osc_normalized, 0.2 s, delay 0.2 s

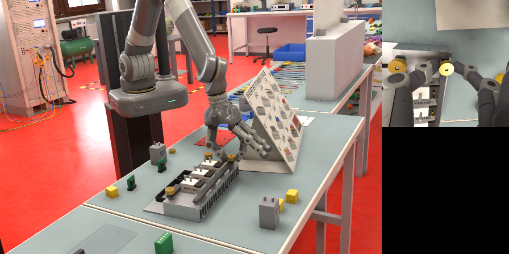R 592 113 78, 12 11 -99, 72 67 16, 21, tips 0 -23 176, 30 115 165, 0 22 178, -30 119 162. Base. Camera 1642 -448 606, -87 36 -34, 41 91 -8

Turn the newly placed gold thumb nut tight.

[-0.005, 0.000, -0.001, 0.003, 0.002, -0.553, 0.93, 0.000, -0.024, 0.013, 0.000, -0.036, 0.021, 0.000, 0.032, 0.022, 0.000, -0.036, 0.020, 0.000, 0.000, 0.000]
